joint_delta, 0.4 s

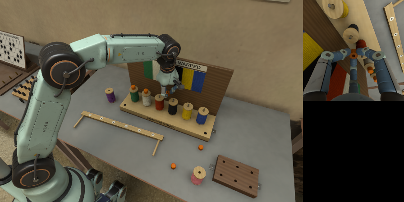R joints 33 23 75 9 69 -155, 477 -288 170, 9 0 -100, -50 87 -4, 16, tips 0 -16 146, 14 8 146, -14 8 146. Torso joints 192. Base. Camera -62 -487 753, 59 31 -75, 43 -90 -4

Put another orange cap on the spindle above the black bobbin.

R490480519497500510485t500506497i492496496m509495496 B500500500
